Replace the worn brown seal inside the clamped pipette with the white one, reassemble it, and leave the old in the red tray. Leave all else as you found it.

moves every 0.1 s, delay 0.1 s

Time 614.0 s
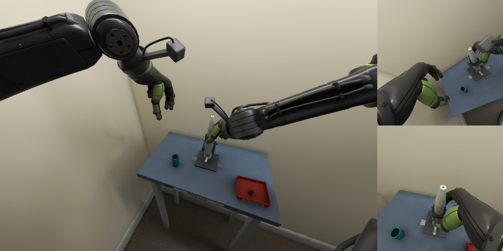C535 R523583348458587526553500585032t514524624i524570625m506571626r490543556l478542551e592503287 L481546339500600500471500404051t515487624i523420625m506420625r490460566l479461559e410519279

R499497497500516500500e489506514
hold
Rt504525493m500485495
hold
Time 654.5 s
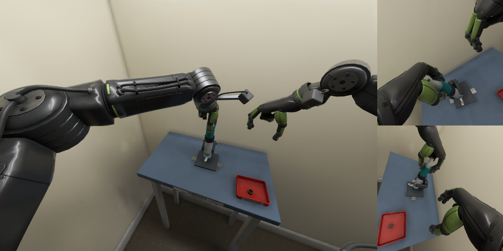C535 R566566339500600500439500579070t515504624i524589625m507590625r490540566l479539560e628543268 L522571351503600502471503404022t515473624i524436625m506435624r490457556l478458551e443528295

hold
L498516501498500501500
hold
L498515501
L498511501
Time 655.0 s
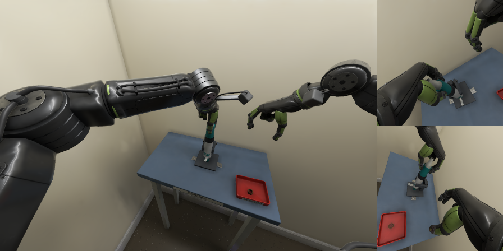C535 R566566339500600500439500579070t515504624i524589625m507590625r490540566l479539560e628543268 L522571351503600502471503404022t514473623i523436625m504435624r490457556l478458551e443528295

L498506501
L498502501
L498498501
L498498500
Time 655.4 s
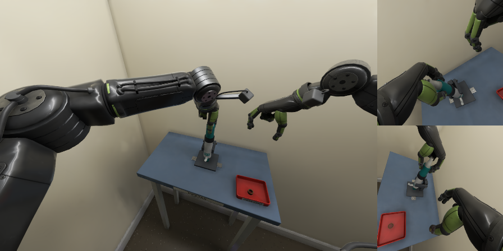C535 R566566339500600499439500579070t515504624i524589625m507590625r490540566l479539560e628543267 L522571350502600501471501404022t514473624i523436625m504435624r490457556l478458551e443527294

L498498500
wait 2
L498499500t503478493i499511497m501509497
Lt500501500i500501500m500501500
R499499499 L499500500t500502500i500498500m500498500
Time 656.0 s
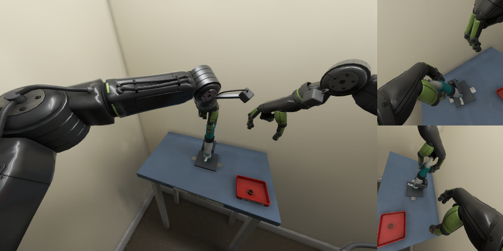C535 R566566338500600499439500579070t515504624i524589625m507590625r490540566l479539560e628543267 L522570350502600501471501404023t515474624i524436625m505435624r490457556l478458551e443527294

Lt500504500i499496500m499496500
Lt500509500i500489500m500489500r500501502l500501501
L499498498t500522500i500477500m501477501r500503503l501503503
L500493498t500525500i500475500m501476501r500502506l500502505
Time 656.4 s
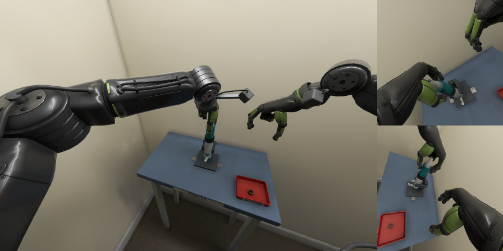C535 R566566338500600499439501579070t515504624i524589625m507590625r490540566l479539560e628543267 L522571350502600500471501404039t514481624i524428625m504427625r490458557l478459552e443527294

L500486498t501516500m501483500r500501504
L500475498m501493500l500500503
L499465499r500500502e508484493
L498460499l501500502
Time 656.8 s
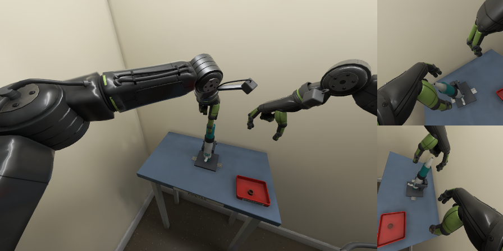C535 R566566338500600499439501579070t515504624i524589625m507590625r490540566l479539560e628543267 L522563350502600500471501404080t515501624i523406625m506406625r490460561l478461556e444525293

L495460498r500500502
L482468494t500499500r500500502l500500502
L467477491r500500502l500500502
L456486488r500500502e461493492
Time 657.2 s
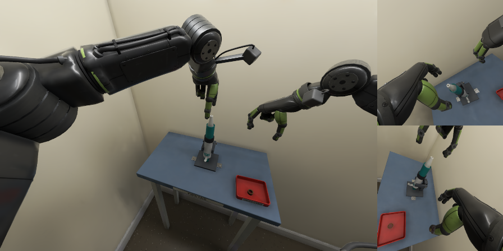C535 R566566338500600499439500579070t515504624i524589625m507590625r490540566l479539560e627543267 L517548349502600501471501404080t515501624i523406625m506406626r490460564l479461558e444519290

L453490487e458495490
L456492487e461498489
L462493489e467500490
L472495492
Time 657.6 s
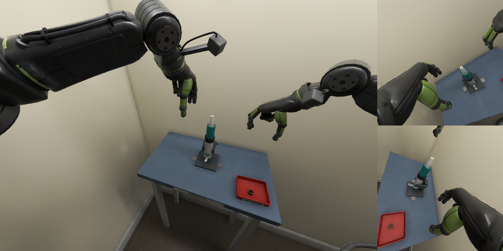C535 R566566338500600499439501579070t515504624i524589625m507590625r490540566l479539560e628543267 L498544344503600501471501404079t515500624i523406625m506406626r490460566l479461560e426517286

L483497494
L491499496
hold
L499499499
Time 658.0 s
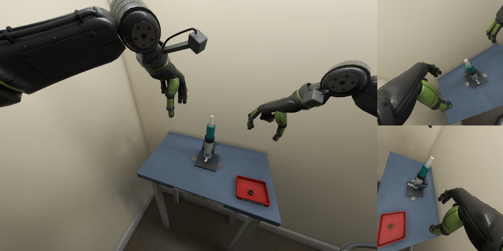C535 R566567338500600499439500579070t515504624i524589625m507590625r490540566l479539560e628544267 L491544342502600500471501404079t515500624i523406625m506406626r490460566l479461560e418517283

hold
hold
hold
hold
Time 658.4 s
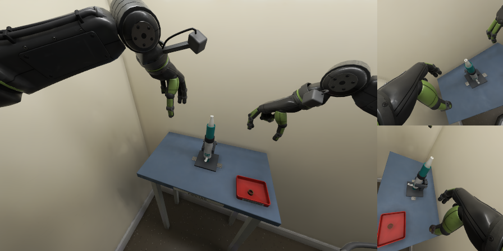C535 R566567338500600499439500579070t515504624i524589625m507590625r490540566l479539560e628544267 L491544342502600500471501404079t515500624i523406625m506406626r490460566l479461560e418518283

hold
hold
hold
hold
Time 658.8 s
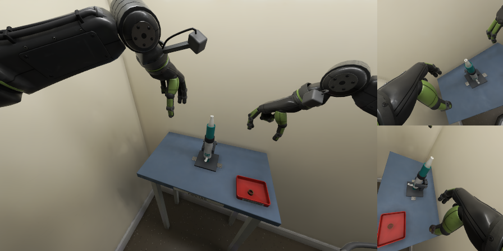C535 R566567338500600499439500579070t515504624i524589625m507590625r490540566l479539560e628544267 L491544342502600500471501404079t515500624i523406625m506406626r490460566l479461560e418518283

done
